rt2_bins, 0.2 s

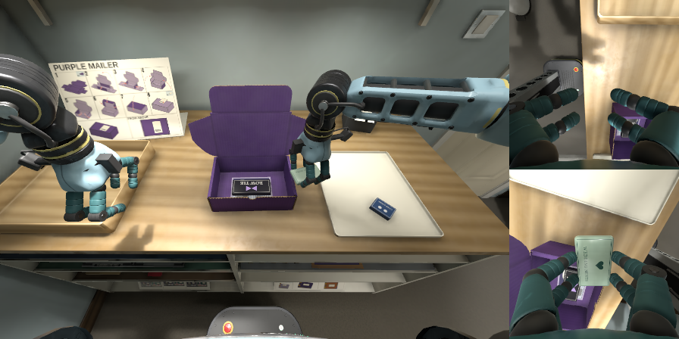R 451 -137 131, 1 -1 -100, -96 -28 0, 44, tips 19 -30 130, 19 30 131, -19 30 131, -19 -30 131. L 330 269 191, 0 0 -100, 100 0 0, 36, tips 19 26 111, 19 -26 111, -19 -26 111, -19 26 111. Base. Head 0 49. Camera 131 0 511, 66 0 -75, 0 -100 0

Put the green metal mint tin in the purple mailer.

0 132 170 126 129 128 108 189 128 128 128 128 128 128 128 128 128 128 128 128 128 128 128 128 128 128 172 128 128 128 128 128 128 128 128 128 128 128 128 128 128 128 128 128
